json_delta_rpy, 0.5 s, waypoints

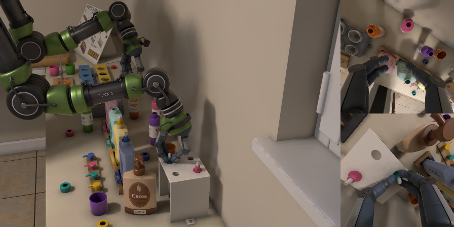R 558 -346 163, -10 7 -99, -80 59 12, 3, tips 0 -11 145, 12 11 146, -12 8 146. L 541 123 240, 0 0 -100, 40 -92 0, 37, tips 0 27 145, 12 -26 146, -12 -26 146. Base. Camera 281 -1305 812, 25 86 -45, 96 -27 0

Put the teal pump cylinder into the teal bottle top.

{"right": {"position": {"x": -4.1, "y": 13.1, "z": 127.7}, "rotation": {"roll": 0.0, "pitch": -0.1, "yaw": 0.5}, "grip": 0.00, "thumb": {"thumb_x": 0.0, "thumb_y": 7.4, "thumb_z": -3.4}, "index": {"index_x": 0.0, "index_y": -5.6, "index_z": -2.3}, "middle": {"middle_x": 0.0, "middle_y": -5.3, "middle_z": -2.0}}, "left": {"position": {"x": -0.2, "y": 0.1, "z": 0.0}, "thumb": {"thumb_x": 0.0, "thumb_y": 0.1, "thumb_z": 0.0}, "index": {"index_x": 0.0, "index_y": 0.1, "index_z": 0.0}, "middle": {"middle_x": 0.0, "middle_y": -0.1, "middle_z": -0.1}}, "base": {"forward": 0.2, "left": 0.0, "turn_left": 0.0}}
